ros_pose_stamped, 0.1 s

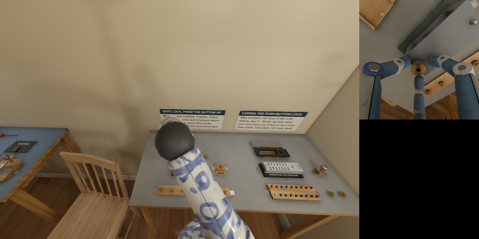R 518 185 89, 0 -1 -100, -96 -29 0, 35, tips 0 -25 146, 22 13 147, -23 13 147. Base. Camera 26 154 805, 77 3 -64, 4 -100 0
pose: {position: {x: 0.5178, y: 0.1852, z: 0.0895}, orientation: {x: 0.802, y: -0.597, z: 0.003, w: 0.005}}
gripper: {position: 0.0354}
thumb: {thumb_x: 0.0000, thumb_y: -0.0253, thumb_z: 0.1465}
index: {index_x: 0.0224, index_y: 0.0128, index_z: 0.1467}
middle: {middle_x: -0.0227, middle_y: 0.0129, middle_z: 0.1466}
base: {forward: 0.0000, left: 0.0000, turn_left: 0.000}

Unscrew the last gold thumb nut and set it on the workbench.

pose: {position: {x: 0.5176, y: 0.1856, z: 0.0893}, orientation: {x: 0.804, y: -0.595, z: 0.003, w: 0.006}}
gripper: {position: 0.0348}
thumb: {thumb_x: 0.0000, thumb_y: -0.0239, thumb_z: 0.1465}
index: {index_x: 0.0210, index_y: 0.0124, index_z: 0.1468}
middle: {middle_x: -0.0218, middle_y: 0.0124, middle_z: 0.1466}
